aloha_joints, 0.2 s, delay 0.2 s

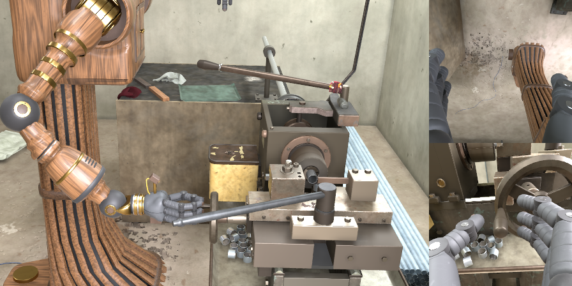R joints -44 41 90 41 44 90, 370 -490 192, 100 0 0, 0 -100 0, 41, tips 0 -30 145, 23 29 146, 0 29 146, -23 29 146. L joints -3 146 115 143 -66 105, 435 370 605, 0 0 -100, 0 -100 0, 126, tips 0 76 145, 23 -74 147, 0 -74 147, -23 -74 147. Torso joints 828. Camera 418 -1772 924, 0 92 -39, 100 1 2
[-0.061, 2.554, 2.013, 2.491, -1.147, 1.832, 1.00, 0.000, 0.076, 0.145, 0.023, -0.074, 0.147, 0.000, -0.074, 0.147, -0.023, -0.074, 0.147, -0.765, 0.714, 1.576, 0.712, 0.766, 1.568, 0.33, 0.000, -0.030, 0.145, 0.023, 0.029, 0.146, 0.000, 0.029, 0.146, -0.023, 0.029, 0.146, 0.828]

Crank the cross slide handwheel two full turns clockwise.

[-0.060, 2.554, 2.014, 2.490, -1.148, 1.833, 1.00, 0.000, 0.076, 0.145, 0.023, -0.074, 0.147, 0.000, -0.074, 0.147, -0.023, -0.074, 0.147, -0.734, 0.709, 1.570, 0.703, 0.738, 1.574, 0.33, 0.000, -0.031, 0.144, 0.023, 0.029, 0.146, 0.000, 0.029, 0.146, -0.023, 0.029, 0.146, 0.828]
